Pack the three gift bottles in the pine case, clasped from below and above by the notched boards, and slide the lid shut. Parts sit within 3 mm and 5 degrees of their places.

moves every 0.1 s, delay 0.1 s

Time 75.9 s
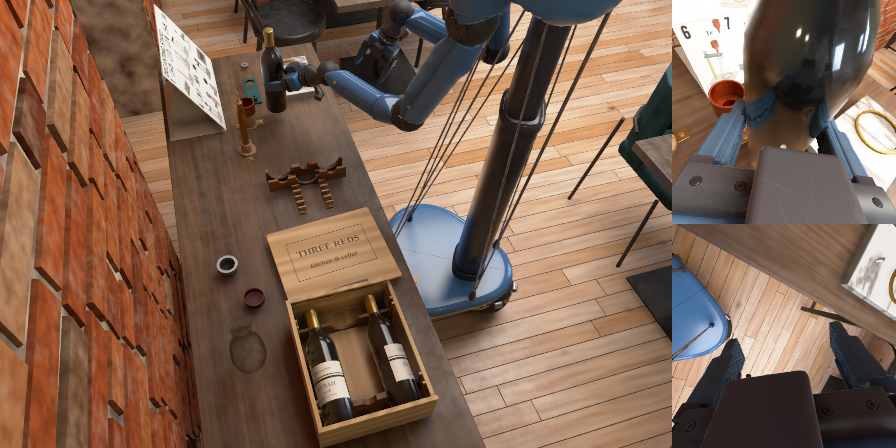C553 R525773618463593502424468557091e622746612 L446777612421543543547499588073e550743531

hold
hold
L502494499
L502494499
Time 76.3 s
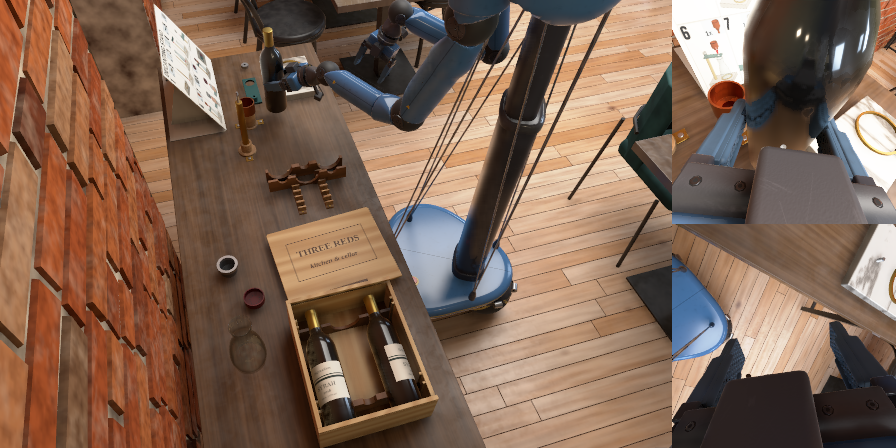C553 R525773618463593502424468557091e622746612 L446777612421543543548499588073e550743531

hold
hold
R494500500500500501500 L503496496502498498500
R485500501 L504495492504495495500
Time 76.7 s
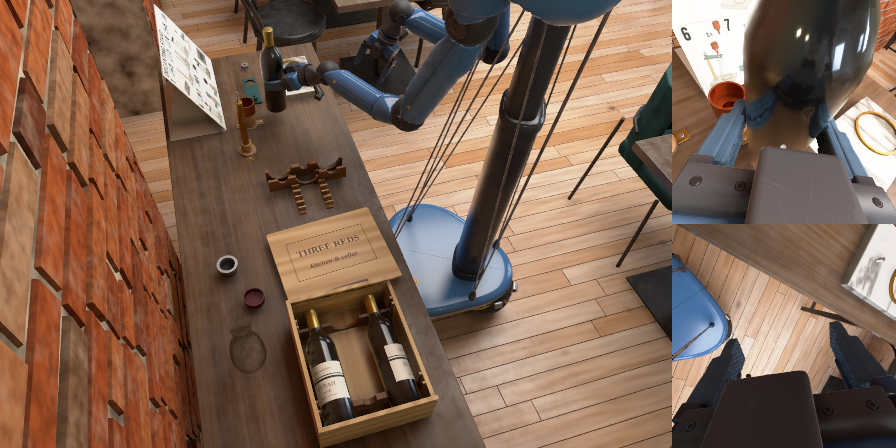C553 R525773618463593502424468557091e622746612 L446777612421544543547499588073e550743531

R477499502500500502500 L504494488506492493500
R471500502500500502500 L505494486508491491500
R465500503500500502500 L505494485508490489500
R462499503501500503500 L505493485508490489500
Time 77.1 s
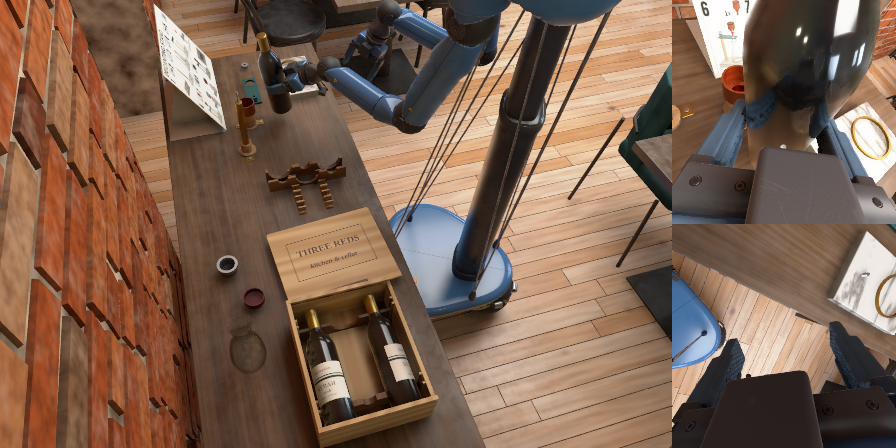C553 R513774619461592502425467557091e613748612 L448776607423551538535484592073e551744529

R461499503501500503500 L506492485508490489500
R462499503500500503500 L507492485508490488500
R463498503500500503500 L507492484508490488500
R465498503500500503500 L507492484508490489500
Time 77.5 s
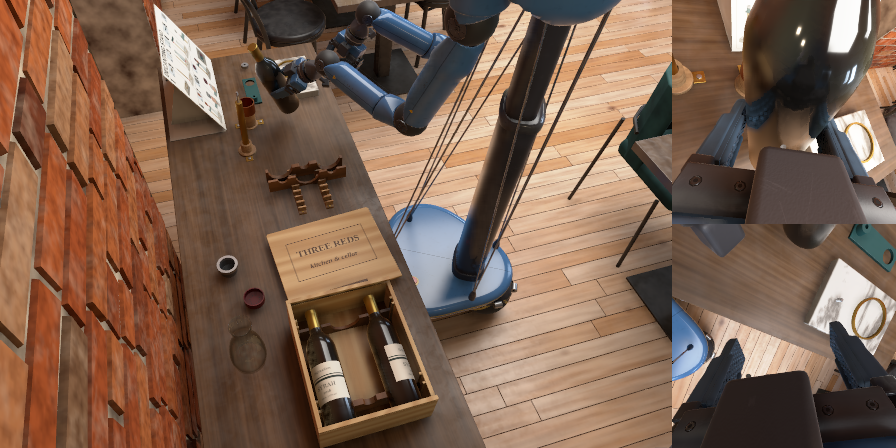C553 R495774620458591503426464556091e597749613 L450774600429562533516468593073e552744528

R470498502 L507491484507490489500
R475498502501500502500 L507490484507490488500
R481498501 L507490484508490488500
R487498501500500501500 L507490484508490488500
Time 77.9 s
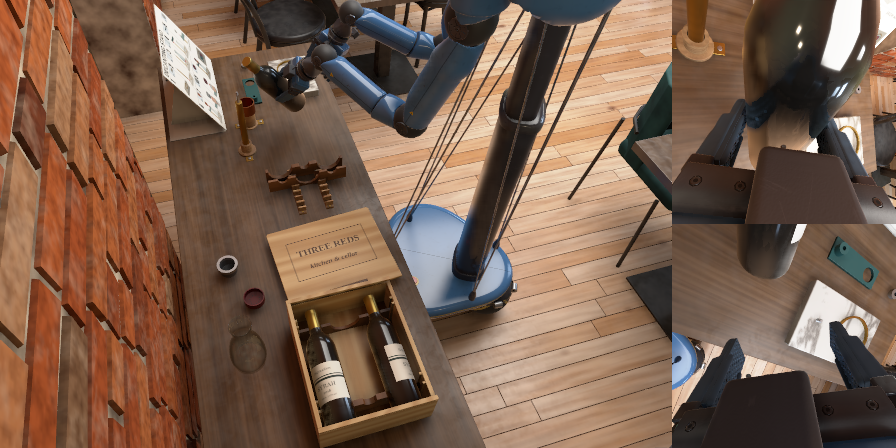C553 R482774621455589503427461556091e585748614 L453772594437572530494457590073e551744526

R494498500 L507489483507491488500
L507488483507491488500
L507488483507490488500
R502499500 L506488483507490487500
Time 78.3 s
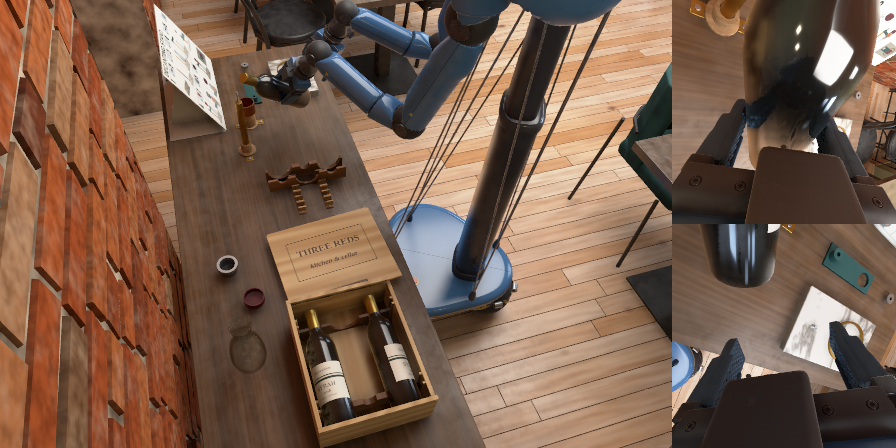C553 R479773621455589503427461556091e582747614 L456768586448580531472450582073e550744525

L506488484507491487500
L506488484507491487500
L505487483507491487500
L504487482507491487500
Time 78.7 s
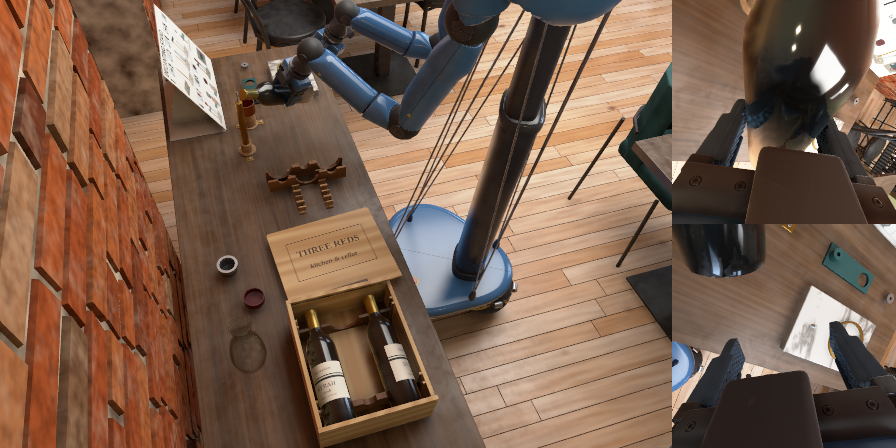C553 R479773622455589503427461556091e582747614 L458765580461586533451450571073e546744524

L504486483507491487500
L505486483507491487500
L505486483507491487500
L505486483507491487500
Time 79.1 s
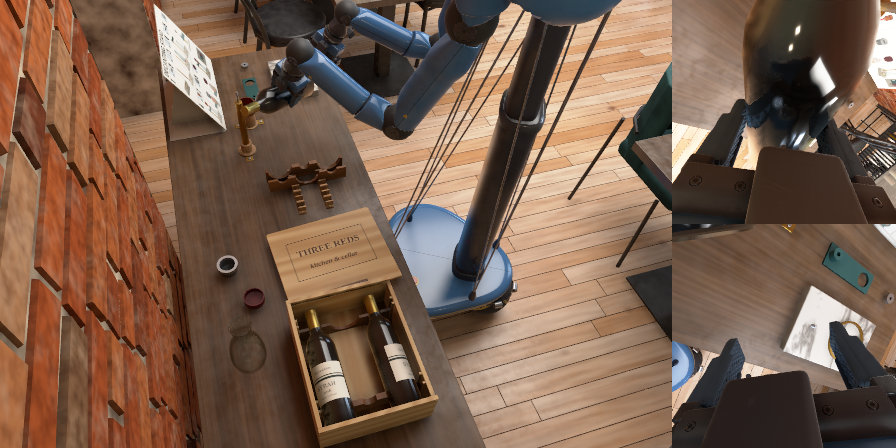C553 R479773622455589503427461556091e582747614 L459760572474589539432455558073e542742522

L504486483506491487500
L504487485506492488500
L503489488505494491500
L503491491503496493500
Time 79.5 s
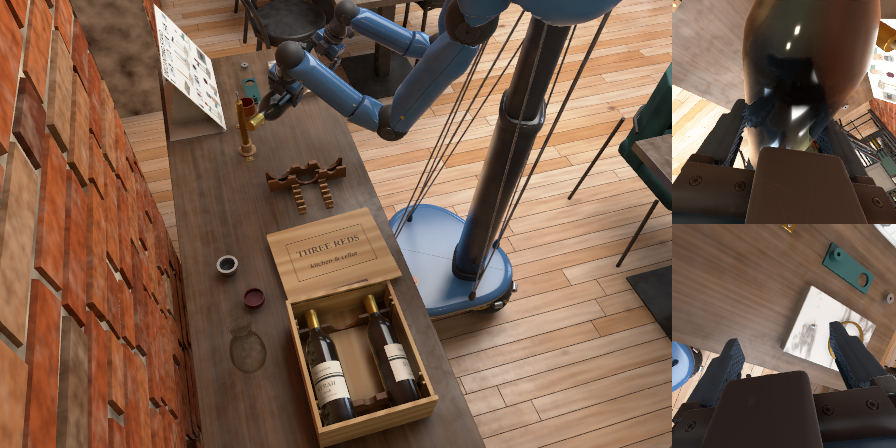C553 R479773621455589503427461556091e582747614 L461756566486588545418465544073e537741519

L503493495
L502495498501500499500
L502496500
hold
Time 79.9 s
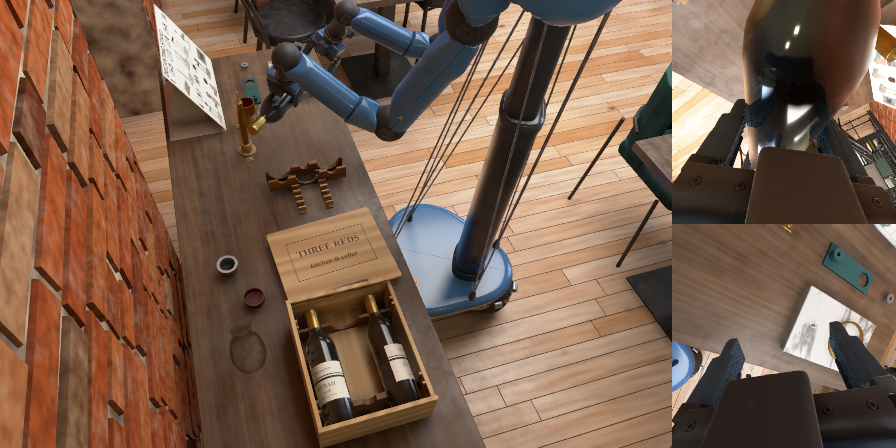C553 R479773621455589503427461556091e582747614 L461755564489588546415468542073e536740518

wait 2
R502499500
L502496500
R502498500
hold
R502499499
hold
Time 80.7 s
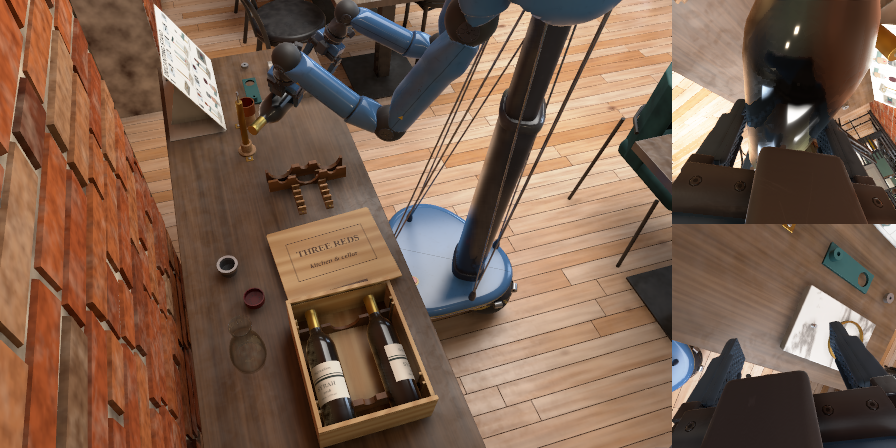C553 R480773622455589503427461556091e582747614 L461755564489588546415468542073e536740519

B499501501
R501499500 B498505504
B496510508
B493516512
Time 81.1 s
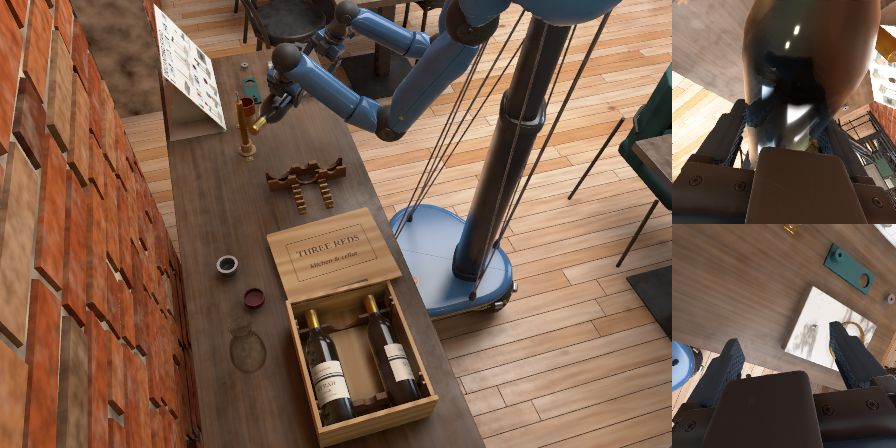C553 R480773620455589503427461556091e582747613 L461755563489588546415468541073e536740517

B490521516
B488526520
B486530523
B484534526
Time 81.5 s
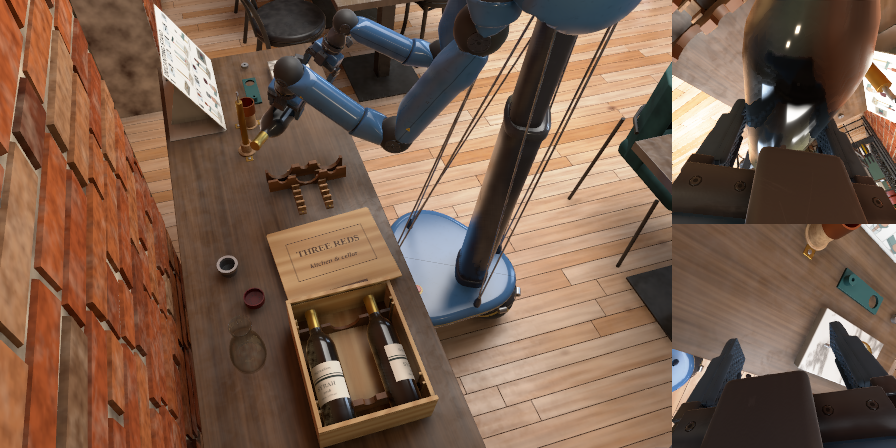C553 R478773605455589500424461552091e581747603 L463755547487588545413468537073e540740505

L502496499501500501500 B482538529
B481541532
B480543534
B478545536
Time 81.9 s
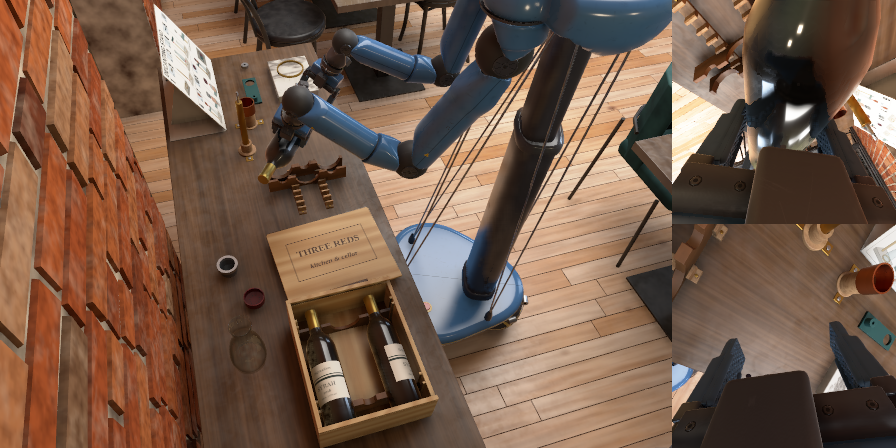C553 R478773576455589496420461545091e581747583 L468755516483588544410468529073e549741481

B477547537
B477548538
B477548538
B477548538
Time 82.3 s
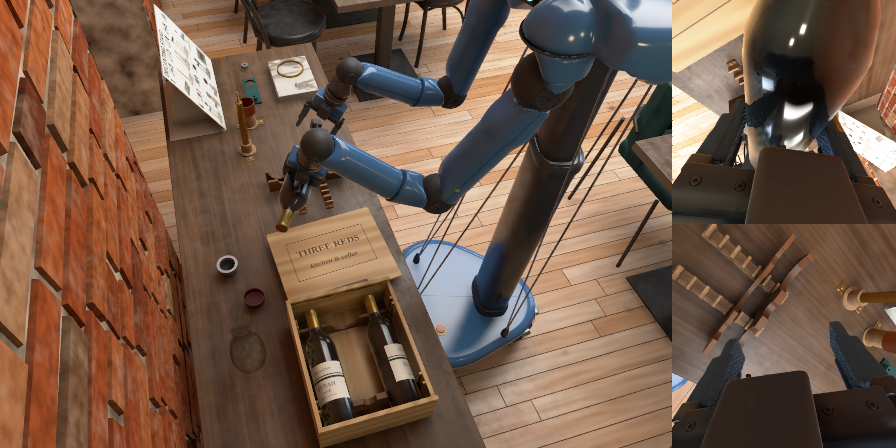C553 R482773538455589492415461536091e583747558 L479755478478588542407468519073e563741453

B477548537
B478546536
B479544534
B481541533
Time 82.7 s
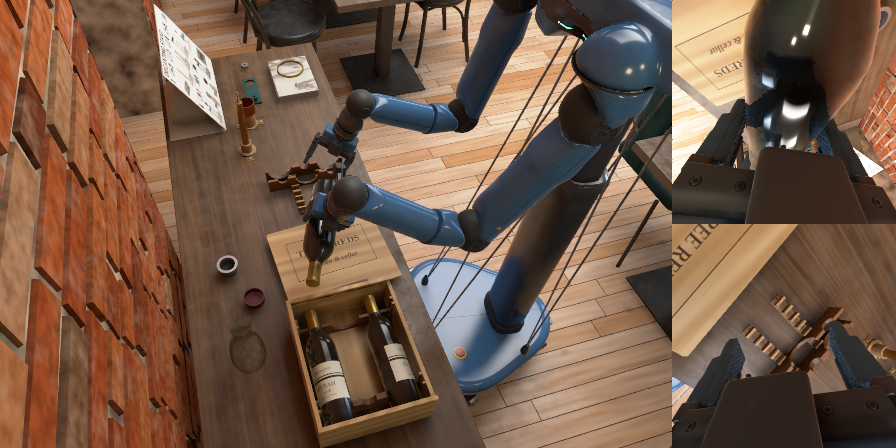C553 R490773502457589487412461526091e588747532 L494755442473588539406468508073e580741426

B482538530
B484535527
B486531524
B488526521
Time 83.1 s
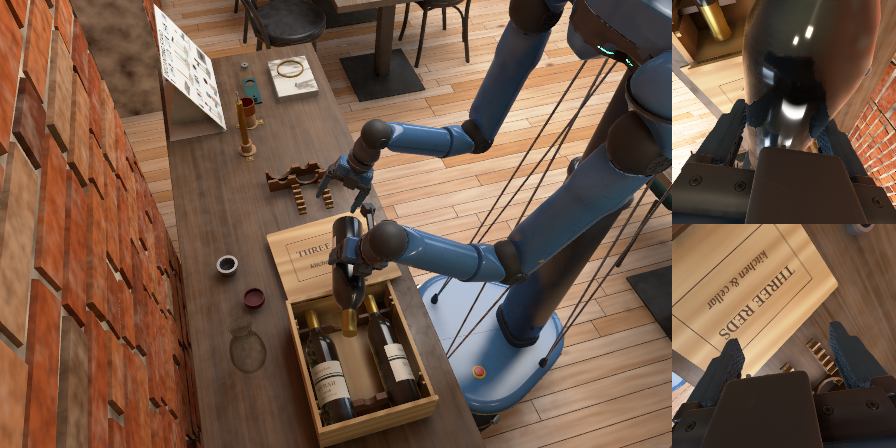C553 R500773473458589483410461518091e595747512 L509755413469588537405467499073e597741406

B490522517
B493517513
B495511509
B497506505
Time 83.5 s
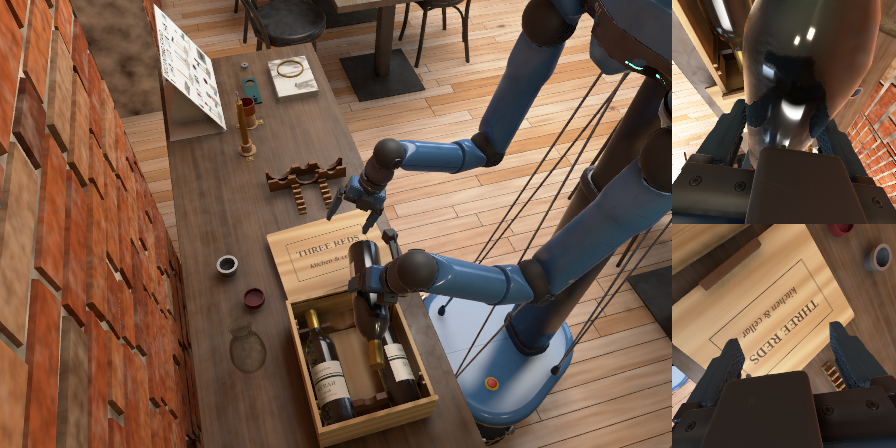C553 R507773456459589481409461513091e599747501 L519755397467588535406467494073e607741395

hold
hold
hold
hold
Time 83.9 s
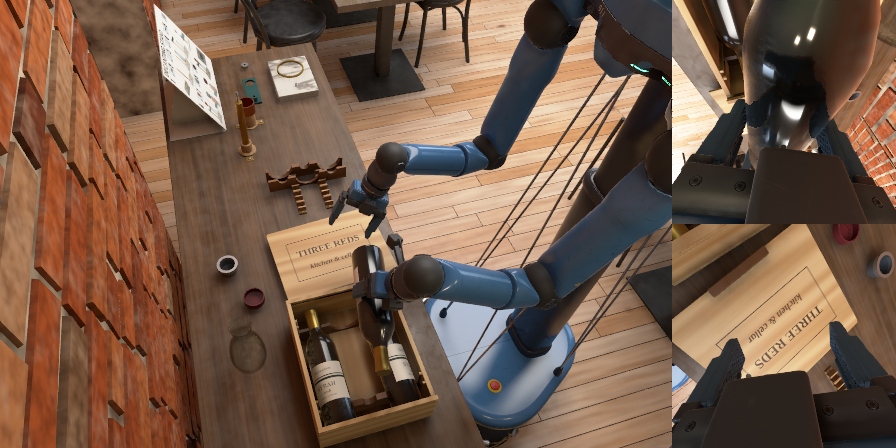C553 R508773454459589480409461512091e600747500 L521755396467588534406467493073e608741394

hold
hold
L500498498503499499500
L497500497506498497500
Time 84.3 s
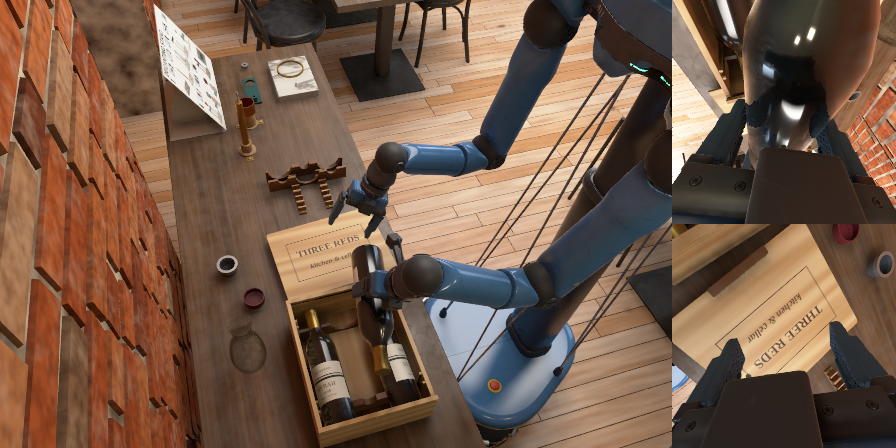C553 R508773454459589480409461512091e600747500 L521755395467588534406468493073e608741394

L493502495508497495500
L491504493510495493500
L491505492512495492500
L491505491513495492500
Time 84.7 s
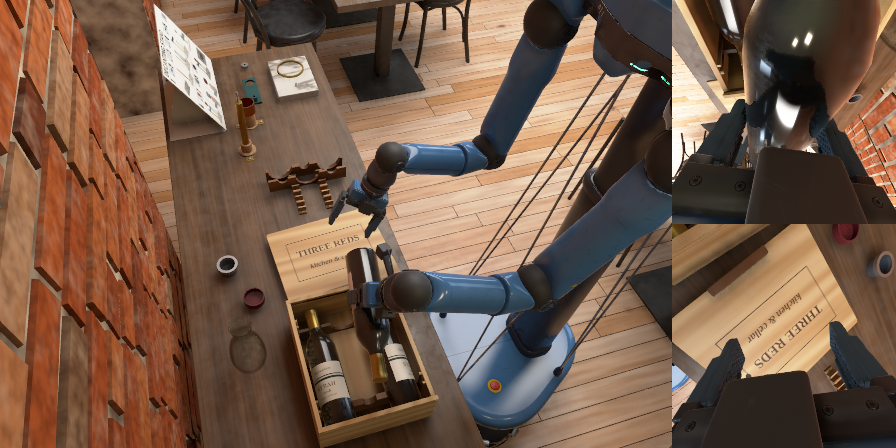C553 R508773454459589480409461512091e600747500 L517758394473586544404477485073e604738390

L491505491513495492500
L492506491512495492500
L493508493510495494500
L495510495507496495500
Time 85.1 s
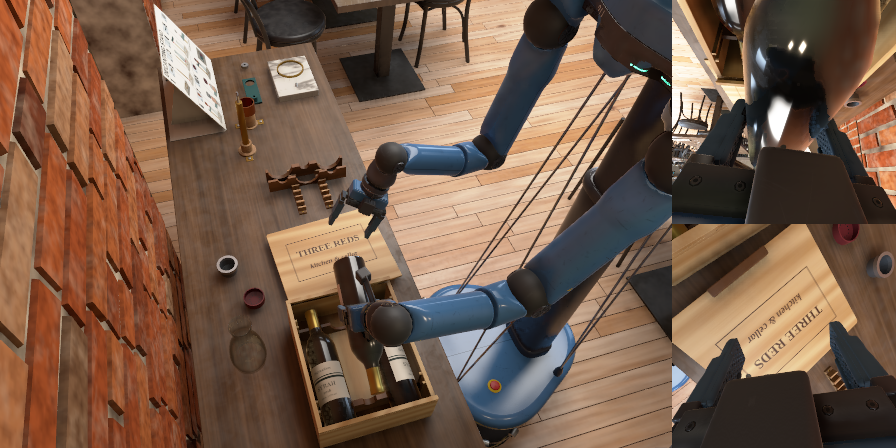C553 R508773454459589480409461512091e600747500 L513763390480579558403493475073e598733385

L498512498504499497500
L500511499
L502505499
L502499500
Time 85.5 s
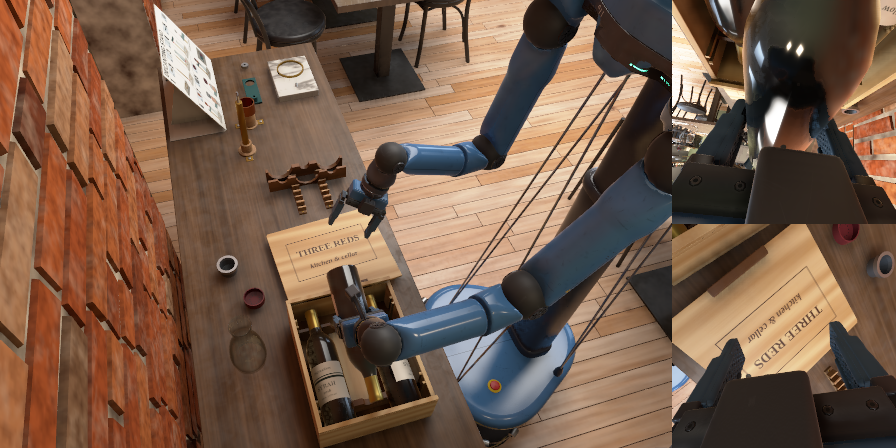C553 R508773454459589480409461512091e600747500 L511769388482575563404500472073e596731383

hold
L501495500
hold
hold
hold
